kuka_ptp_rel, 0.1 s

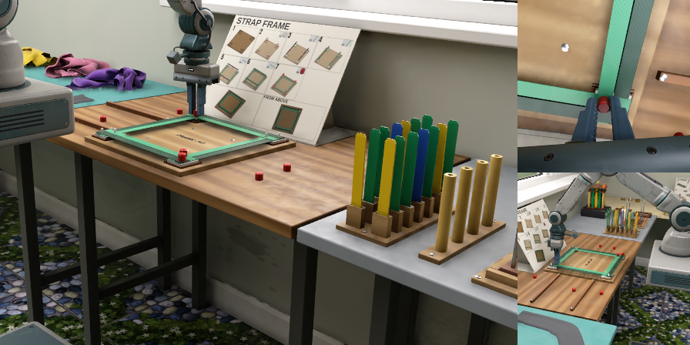R joints -5 54 -6 91 8 35 -17, 622 8 42, 0 0 -100, -20 98 0, 15. Torso joints 525. Base. Camera -550 -1202 422, 73 62 -31, 65 -76 3

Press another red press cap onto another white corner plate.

PTP_REL {A1 0.00, A2 0.19, A3 0.02, A4 -0.05, A5 0.01, A6 -0.14, A7 0.01}
GRIP(0.2)
